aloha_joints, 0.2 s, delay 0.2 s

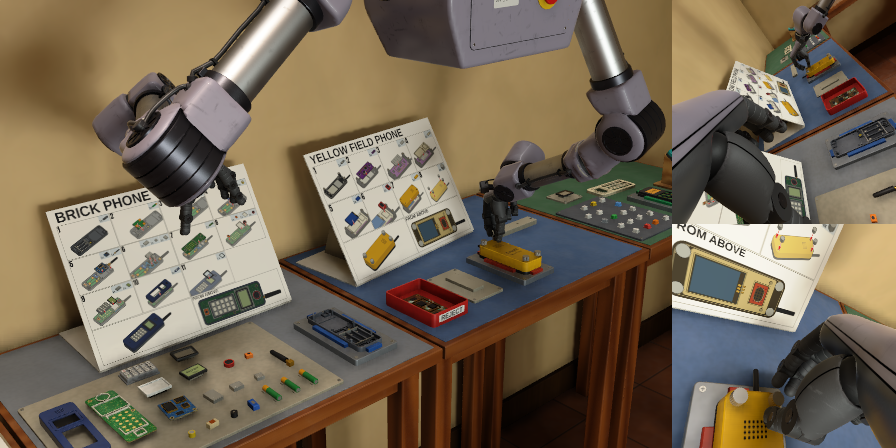R joints -24 17 87 -13 -34 48, 306 -431 59, -1 -1 -100, 88 -47 -1, 19, tips 15 30 125, 22 64 125, 5 64 125, -11 40 66, -27 38 59. L joints -18 53 125 90 -68 -58, 319 281 289, 0 -17 -98, -18 97 -17, 96, tips 15 12 123, 26 -105 124, 5 -106 125, -16 -106 122, -40 -102 103. Torso joints 731. Base. Camera -832 924 767, 73 -58 -36, -63 -78 -3
[-0.310, 0.931, 2.180, 1.566, -1.190, -1.016, 1.00, 0.015, 0.012, 0.123, 0.026, -0.105, 0.124, 0.005, -0.106, 0.125, -0.016, -0.106, 0.122, -0.040, -0.102, 0.103, -0.422, 0.302, 1.524, -0.225, -0.593, 0.840, 0.20, 0.015, 0.030, 0.125, 0.022, 0.064, 0.125, 0.005, 0.064, 0.125, -0.011, 0.040, 0.066, -0.027, 0.038, 0.059, 0.731, 0.000, 0.000, 0.000]

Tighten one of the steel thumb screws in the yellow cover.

[-0.309, 0.930, 2.180, 1.564, -1.191, -1.016, 1.00, 0.015, 0.012, 0.123, 0.026, -0.105, 0.124, 0.005, -0.106, 0.125, -0.016, -0.106, 0.122, -0.040, -0.102, 0.103, -0.435, 0.502, 1.582, 0.679, -0.517, -0.288, 0.19, 0.015, 0.030, 0.125, 0.021, 0.063, 0.125, 0.005, 0.063, 0.125, -0.011, 0.041, 0.066, -0.027, 0.038, 0.059, 0.731, 0.000, 0.000, 0.000]
